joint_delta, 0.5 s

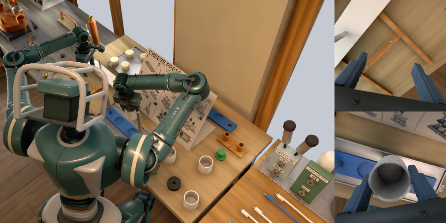R joints 112 23 -106 119 95 -76 95, 370 -45 131, 16 -2 -99, -2 -100 2, 57. L joints 101 38 -102 75 100 -89 -53, 553 245 132, -2 1 -100, -100 -1 2, 73. Torso joints 310. Base. Camera -423 -437 1213, 60 17 -78, 27 -96 0

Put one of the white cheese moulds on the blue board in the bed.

R464416498447471528470490 L499500500500500501500500 B500500500
